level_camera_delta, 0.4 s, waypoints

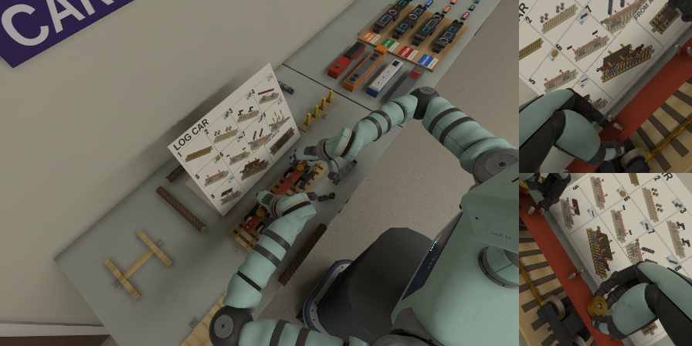R 101 779 461, -6 100 3, -91 -7 40, 16, tips 7 26 103, 21 56 105, 4 52 104. L -12 795 331, -6 100 4, 76 7 -65, 10, tips 13 -23 104, 13 -52 105, 5 -38 53. Base. Camera 1711, -4 87 49, 100 4 0

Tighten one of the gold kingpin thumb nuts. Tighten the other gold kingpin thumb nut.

R498490499485481503516t503489500i500509500m501511500 L500502500500500500490t503471488i506529485m500500501 B500500500
